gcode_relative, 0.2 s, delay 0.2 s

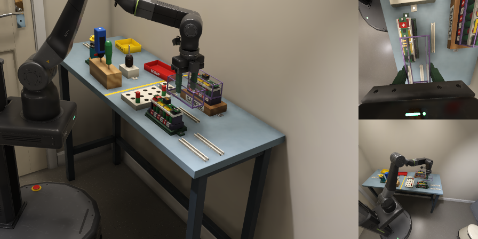R 627 -86 167, -1 0 -100, 78 63 -1, 54. Base. Camera 628 -1509 849, -1 87 -50, 100 5 7

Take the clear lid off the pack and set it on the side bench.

G91 G1 X40.6 Y-14.8 Z-10.3 A0.1 B-0.2 C0.0 S45.1
